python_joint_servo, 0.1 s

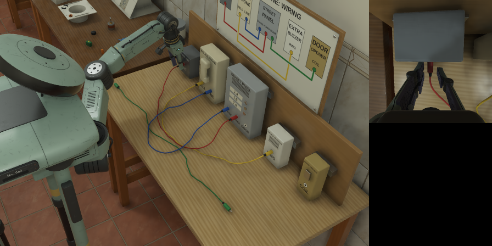R joints -68 99 77 61 -89 -91 7, 795 400 69, 25 7 -97, -1 -100 -7, 30. Torso joints 572. Base. Camera -34 -1025 1236, 38 63 -68, 86 -51 1
arm.servo_j([-1.179, 1.733, 1.342, 1.057, -1.560, -1.589, 0.123])
arm.gripper.move(0.030)
torso.move(0.572)
base.move(0.000, 0.000, 0.000)

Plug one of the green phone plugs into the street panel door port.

arm.servo_j([-1.206, 1.740, 1.328, 1.091, -1.566, -1.603, 0.104])
